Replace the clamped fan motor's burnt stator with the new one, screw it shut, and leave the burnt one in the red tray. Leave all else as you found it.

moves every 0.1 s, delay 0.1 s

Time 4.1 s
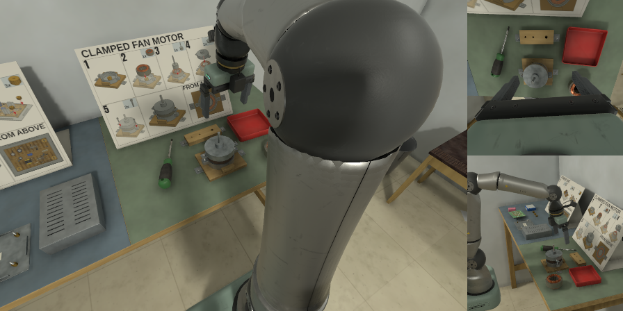C547 R495593380488599512582503557110e518520285

hold
B495500500
B483500500
B467500500
B455500500
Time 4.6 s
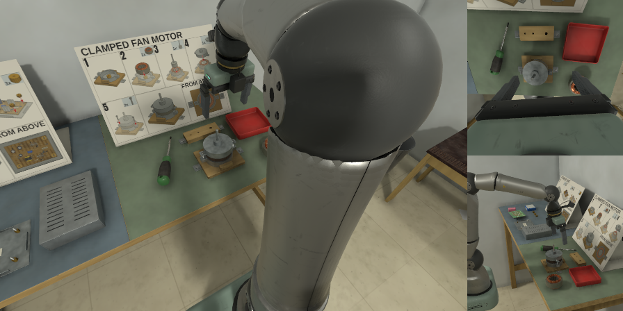C547 R495593380488599511582503557110e517520287

B448500499
B447500499
B452500500
B464500500
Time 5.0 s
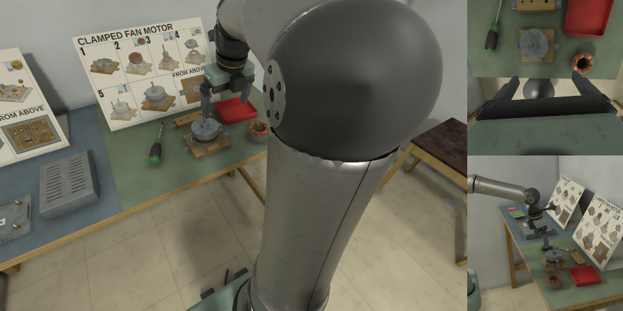C547 R495593380488599512582503557110e517520288

B479500500
hold
hold
hold
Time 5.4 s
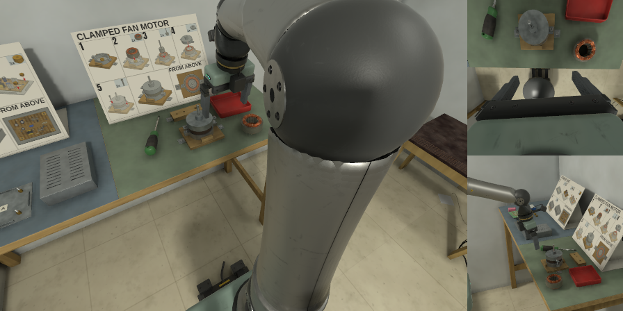C547 R495593380488599512582503557110e518520285

hold
hold
R491502500502483501460
R482504499503465502460
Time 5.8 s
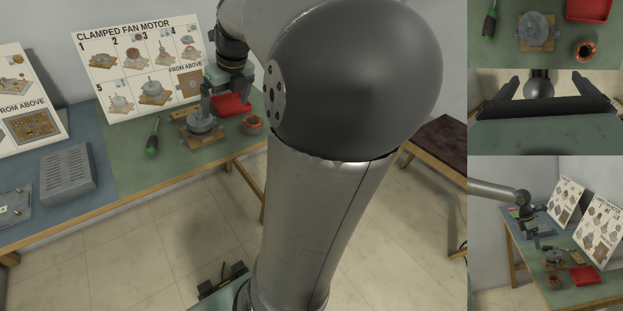C547 R494593380488599512580503560110e518520285

R477505498503455503460
R476505497503450504477
R476506497502447502500
R476506496502447499500
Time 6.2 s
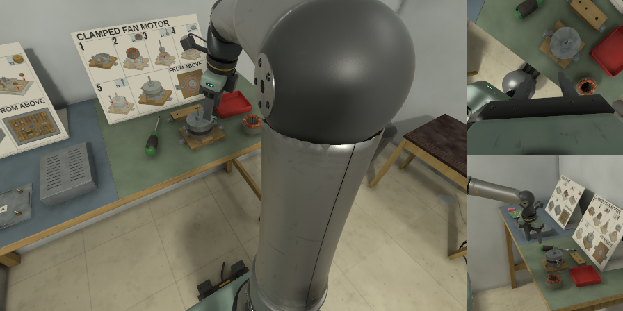C547 R484596379477597503521502598054e517521289

R477506497502448496500
R479506497503448494500
R480507498505449493500
R481506499507449493500
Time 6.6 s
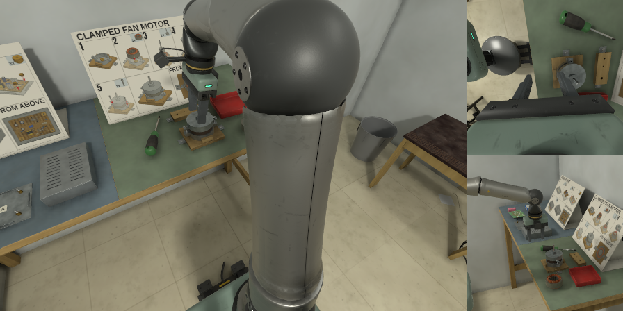C547 R474598377487599492444500583054e513523298

R480505500508449494500
R480506501509450496500
R479506500506449499500
R480505498502447500500
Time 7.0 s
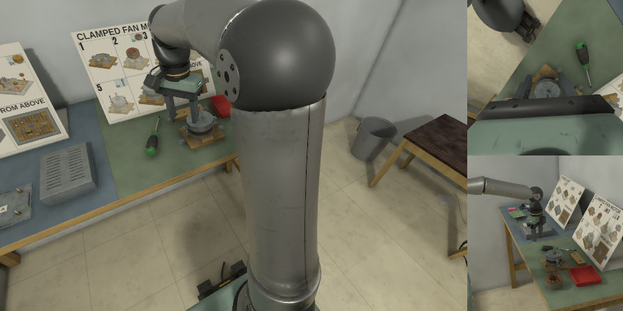C547 R465601377499600499402499519054e510524301

R480506499501447500500
R481506498501448500500
R482506498500447500500
R483505497500447500500
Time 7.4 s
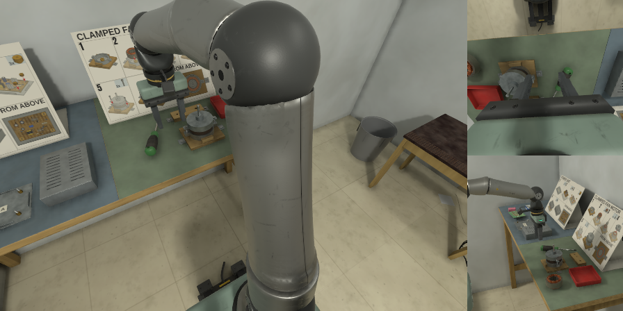C547 R456604377500600500419500441054e508525304

R484506497500447499500
R486506497500449498500e499505512
R489506498499452491500
R492505499500456484500
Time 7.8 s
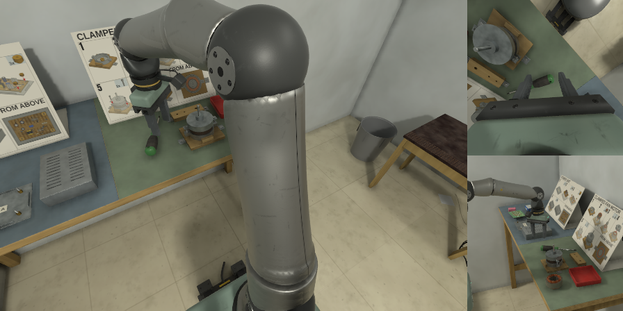C547 R450606375504600500486500401054e506527308

R492504499503458480500
R494503502506460479500
R492502503510461480500
R492502504513462481500
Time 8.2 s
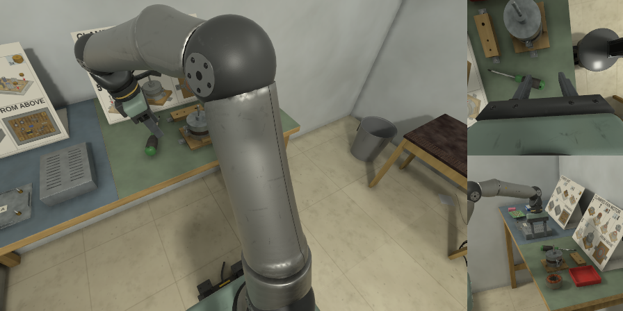C547 R446608376529594517549500413054e500530313

R491501504516463483500
R489501505518463486500
R485501504516460491500
R482502503512457496500
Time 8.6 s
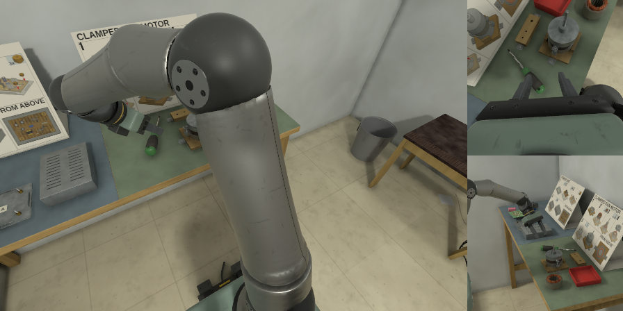C547 R442608378528577557589500455054e498528306

R483502501508461499500
R486502499505469500500
R492502499502483500500
hold
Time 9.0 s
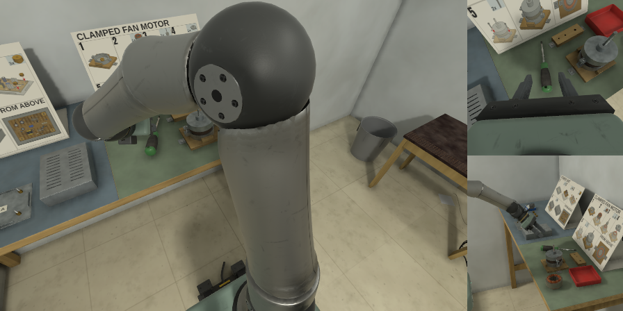C547 R435609378495570572600500507054e504523296

hold
R501499500500500501500
hold
hold
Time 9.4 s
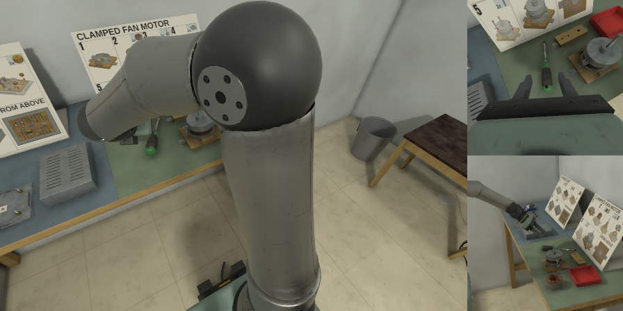C547 R435609378493570571600500509054e505523295

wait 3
R500500501
hold
R500500501
hold
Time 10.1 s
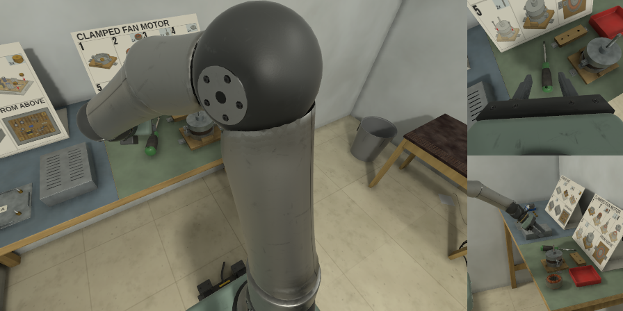C547 R435609378494570571600500509054e505523295

hold
R500514500505500500500
R501527500510500500500
R501529499511500500500
R501523499509499501500
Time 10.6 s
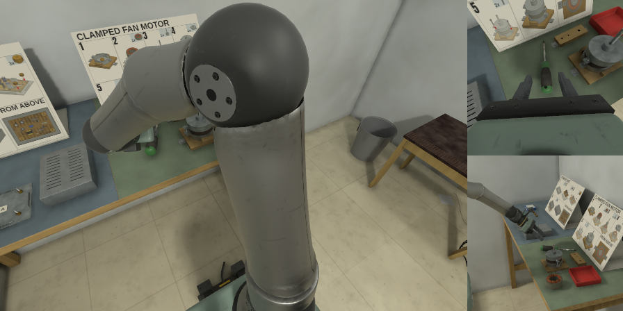C547 R435615378494564576600500508054e502524297

R499513499505499501500
R500504500
hold
hold
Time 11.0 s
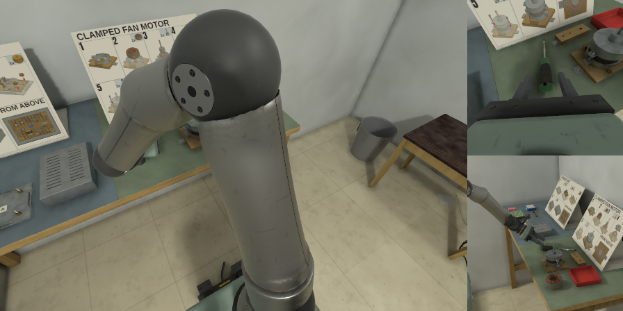C547 R435622378492557582600500509054e499526301

hold
R500511505
R500522509e491509522
R499524509e490511523
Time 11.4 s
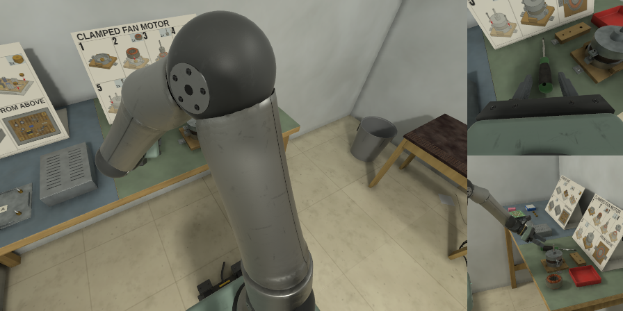C547 R435625379493557582600500509054e498527303

R500518506
R499511503
hold
hold
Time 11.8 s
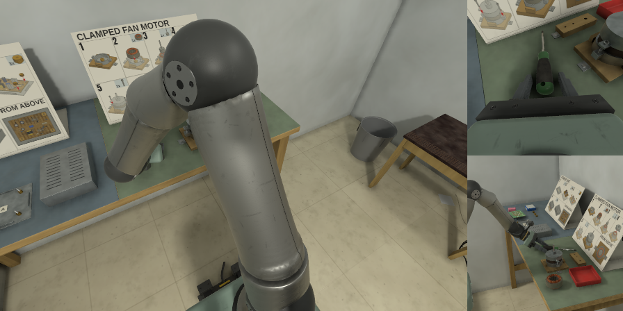C547 R435632382492557582600500509054e495530310

R500500500500500500460
R500500500500500500460
R500500500500500500466
hold
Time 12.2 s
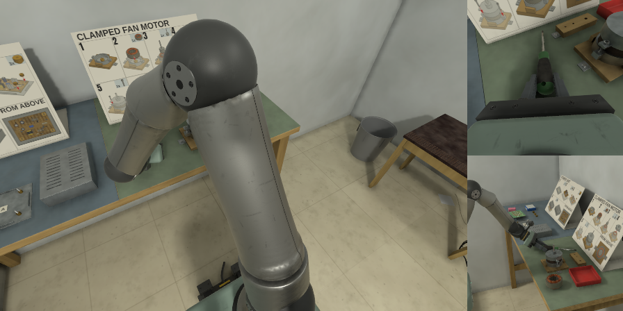C547 R435632382492557582600500509033e494530310

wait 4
R487488498494510500505e497503503
R474477495487520500500e490507507
R469468495481523502500e489509511
R470462497476523504500e491512517
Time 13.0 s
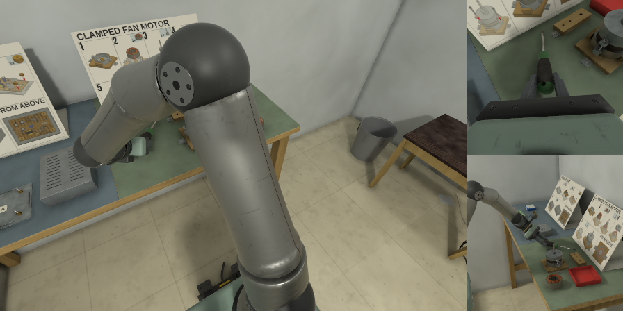C547 R428625380508568573599500489033e493532311

R475459501473521507500e493514522
R481461506474519509500e494516525
R489464511475518511500
R495468514476517513500
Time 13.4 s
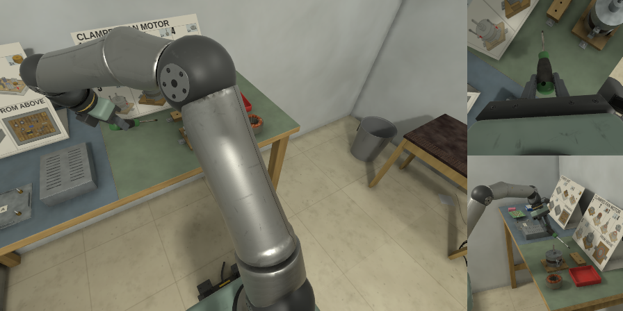C547 R418608382517592536591500458033e489538321

R502471516477517515500
R507474517478516515500
R512479517479515517500
R517484516480515518500
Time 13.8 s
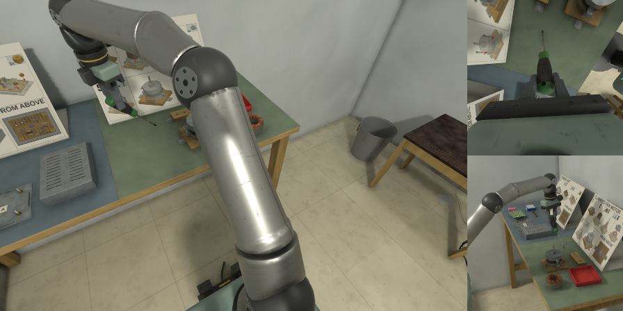C547 R419595388499600498578500437033e490546333

R523489515481515519500
R525493513482514520500
R524497509486511517500
R518500505490508513500
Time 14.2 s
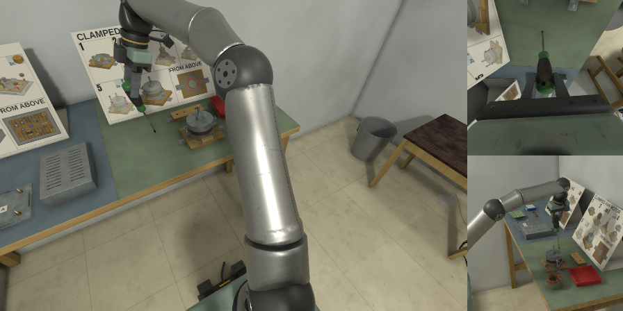C547 R429591395467591474562500421033e504549341

R510504502494505507500
R504509501
R500509500503500496500
R501506501507500491500
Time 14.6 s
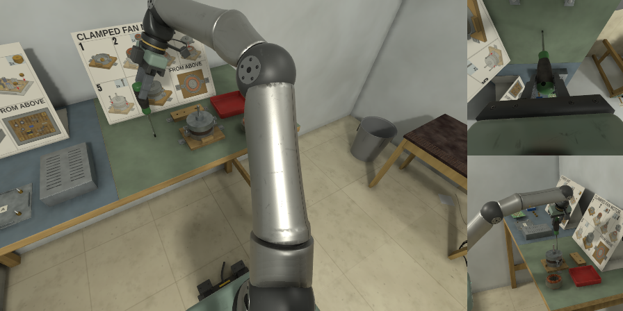C547 R433593395458585470557500418033e514549342

R501507502511500485500
R502509502514500480500
R502509502515500478500
R502510503515500478500
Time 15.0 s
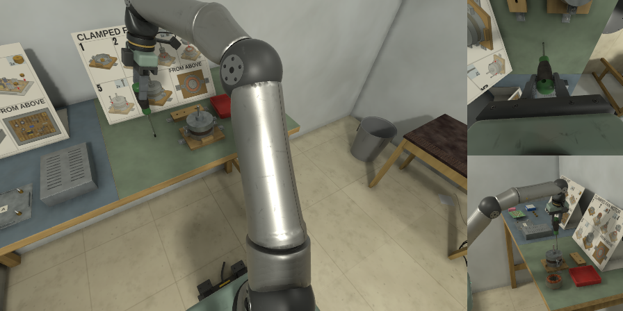C547 R433593395478596484558500418033e507546338

R501510503513500482500
R501510503510500486500
R502509502
R501507502501501498500
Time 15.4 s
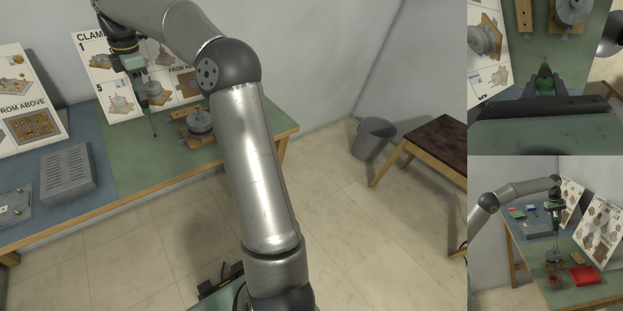C547 R433594396500600500558501418032e498543333

hold
R500507501500500499505
hold
hold
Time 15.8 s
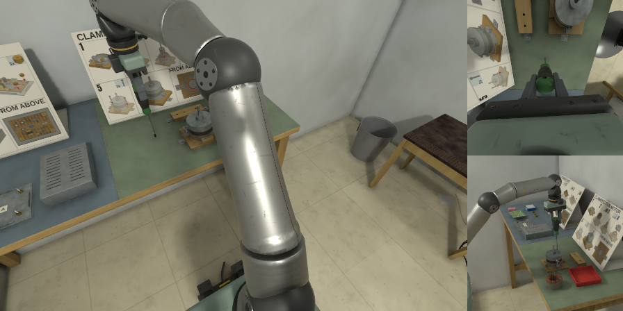C547 R434594396500600501557501418031e498543333

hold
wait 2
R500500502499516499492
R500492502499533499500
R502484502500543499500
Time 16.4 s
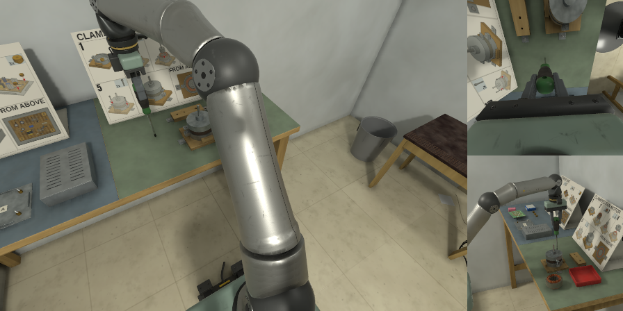C547 R434593396500600499542499409031e498543333

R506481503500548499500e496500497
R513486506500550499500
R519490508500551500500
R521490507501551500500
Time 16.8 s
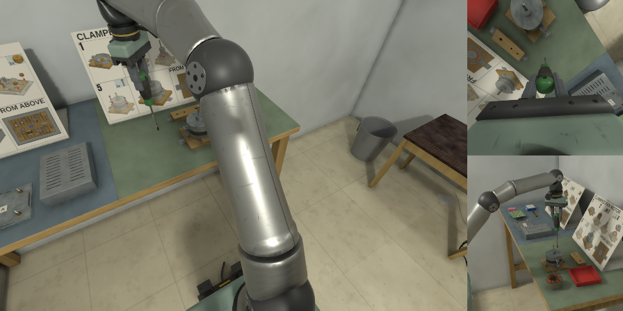C547 R438587398501600499471499404031e496543331

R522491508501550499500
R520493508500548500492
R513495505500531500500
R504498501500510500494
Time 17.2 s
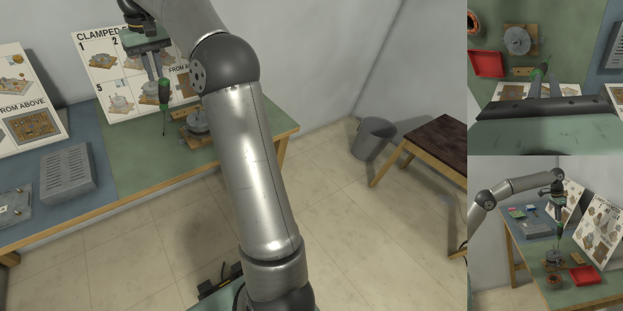C547 R447583402500600500414500448015e497541329

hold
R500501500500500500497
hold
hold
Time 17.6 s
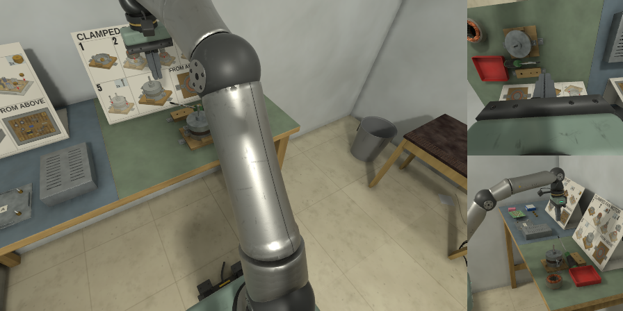C547 R447583402500600500412500452001e498540329

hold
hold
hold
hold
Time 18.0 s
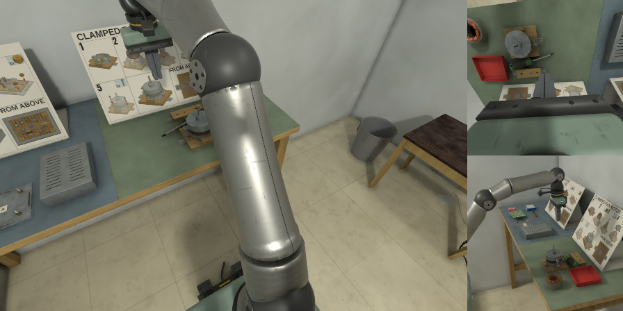C547 R447583402500600500413500452001e498540329

hold
R502502501500503500540
R510511509500515500540
R519521517501528500540
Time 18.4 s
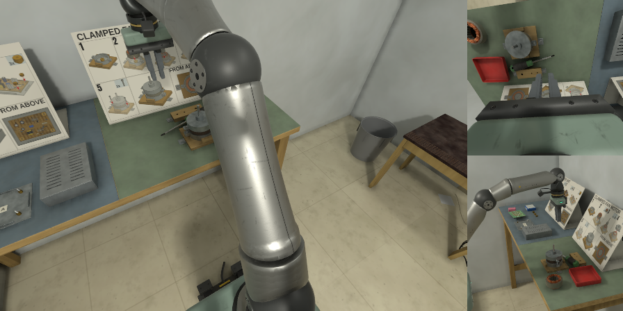C547 R448584402500600500410500456028e498540329

R526530524501539501513
R530534527501546501500
R533537529501549500500
R533536529502549499500
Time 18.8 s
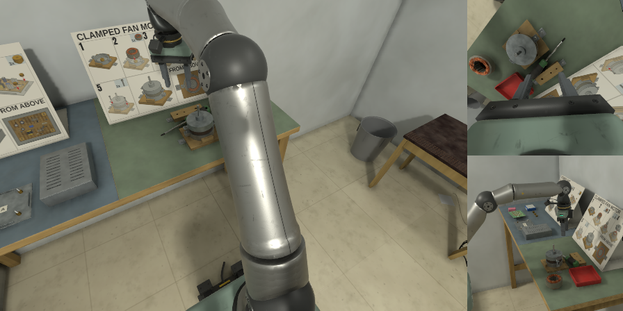C547 R460597413500600501401500517054e500541331

R530536527502546499500
R525535523501539500500
R516530514501524500500
R507524505501510500500
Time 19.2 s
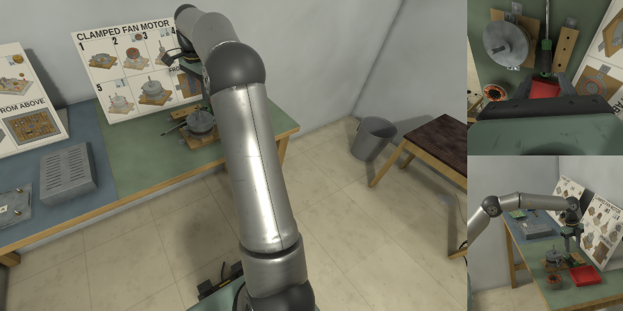C547 R472613424502600502431500573054e501546337

R501514500
hold
hold
hold
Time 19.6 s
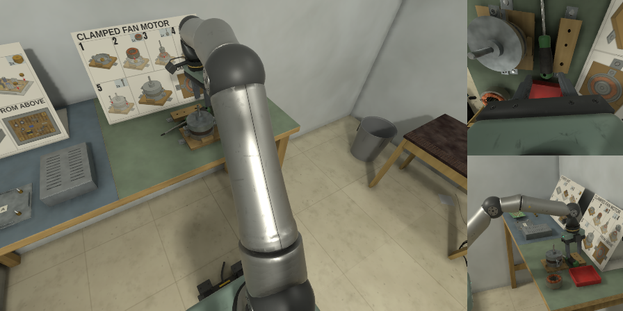C547 R473618425502600502435499576054e501547338

hold
R499510501504500502493
R499519502507500505500
R500521501507501505500
R499520502506501504500
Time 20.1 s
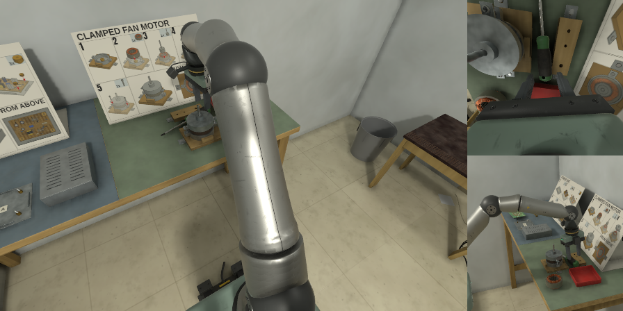C547 R473623425499600508435493576047e502545336

R499517502
R500514502
R500508500
hold
